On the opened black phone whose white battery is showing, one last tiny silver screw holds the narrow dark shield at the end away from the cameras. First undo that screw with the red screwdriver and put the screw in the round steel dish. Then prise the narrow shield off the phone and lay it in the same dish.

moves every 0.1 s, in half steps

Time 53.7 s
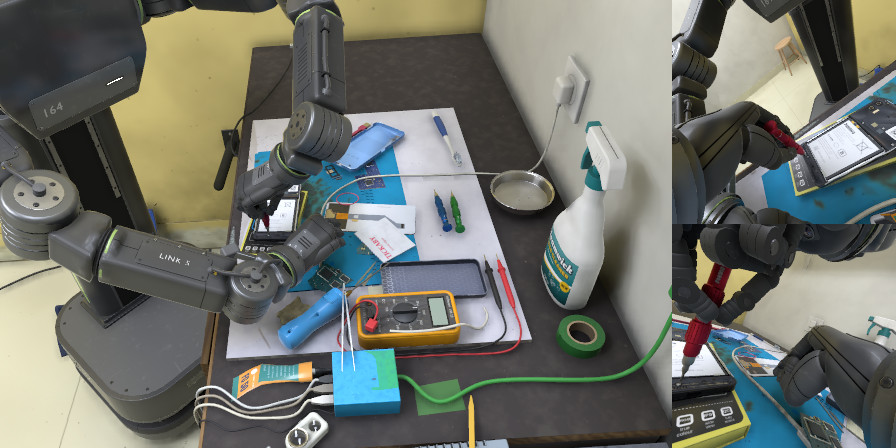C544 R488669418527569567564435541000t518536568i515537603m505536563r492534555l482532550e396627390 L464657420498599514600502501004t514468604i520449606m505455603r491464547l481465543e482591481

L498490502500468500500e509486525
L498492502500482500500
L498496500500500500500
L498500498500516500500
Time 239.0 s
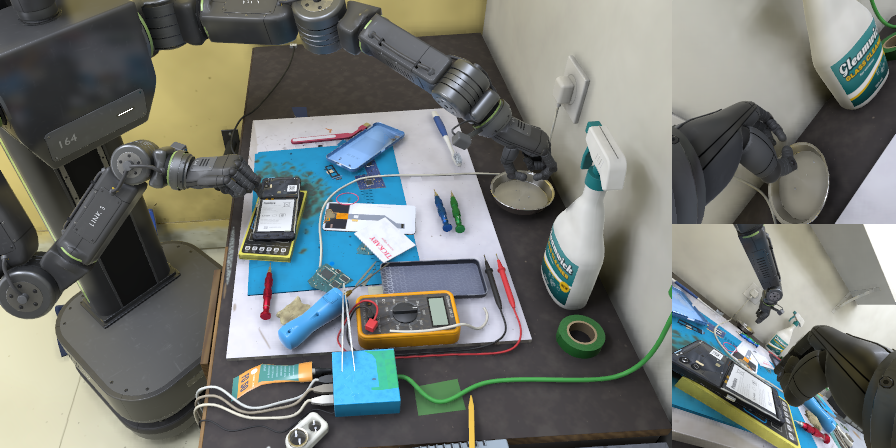C544 R460660434566575490574433490000t518537568i515540604m505536562r492534555l481533550e360688413 L575661437521597493407523530002t515471591i515450592m505464562r492466555l482467550e489614498

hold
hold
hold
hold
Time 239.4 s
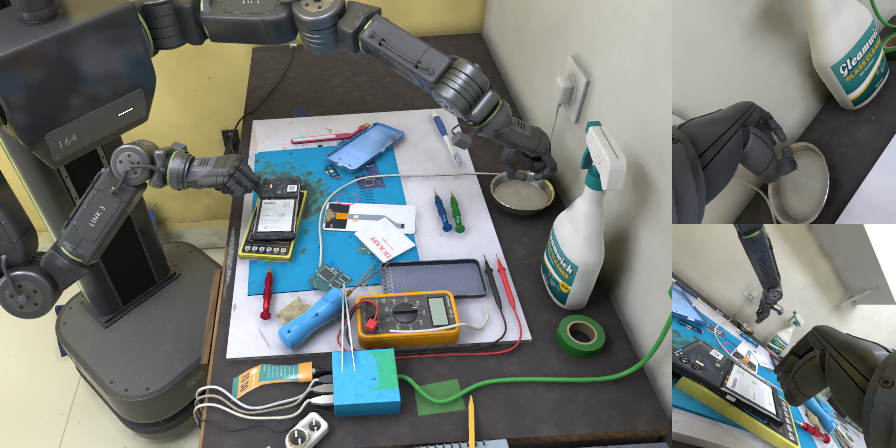C544 R460660434566575490574433490000t518537568i515540604m505536562r492534555l481533550e360688413 L575661437521597493407523530002t515471591i515450592m505464562r492466555l482467550e489614498

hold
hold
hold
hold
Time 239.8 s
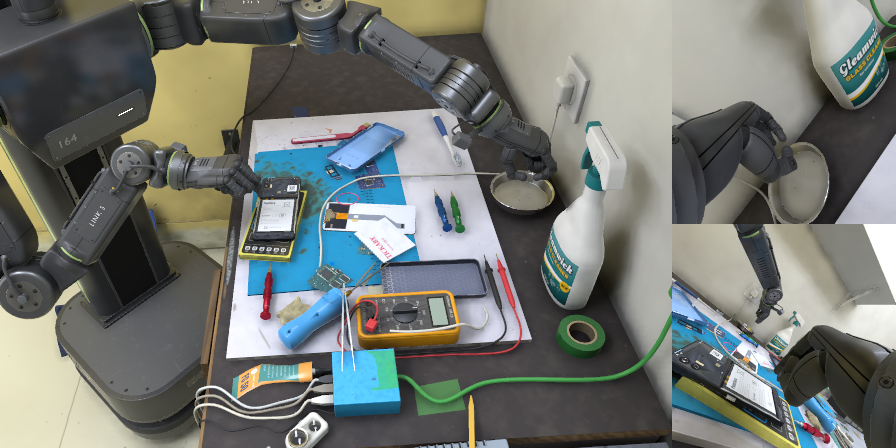C544 R460660434566575490574433490000t518537568i515540604m505536562r492534555l481533550e360688413 L575661437521597493407523530002t515471591i515450592m505464562r492466555l482467550e489614498

L484496499497504494500t500502500i500498500e502482520
L469494498494510489500t500506500i499494500e506474546
L449492497490516479500e508470578
L430490497485522472500e509478594
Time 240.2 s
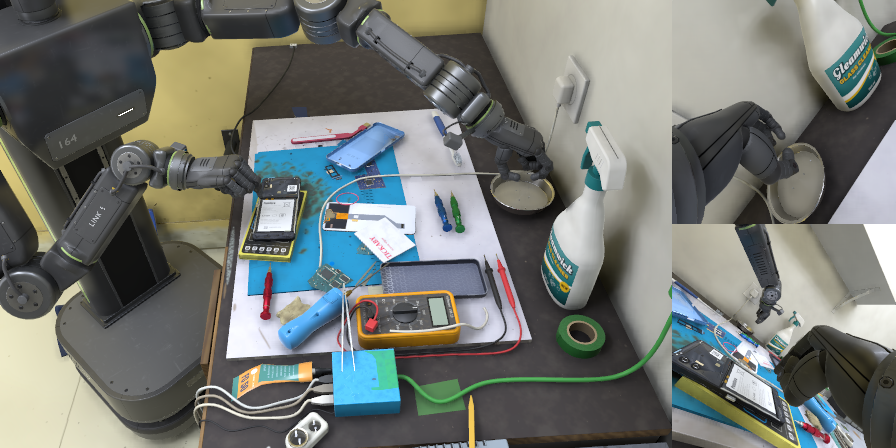C544 R460660434566575490574433490000t518537568i515540604m505536562r492534555l481533550e360688413 L573661436525596491409526532007t515474591i515446592m505463562r492466555l482467550e489611504

L416488495482526469500
L407488491480530467500
R500502500 L401488490480534469500
R502506500 L398488488480536469500
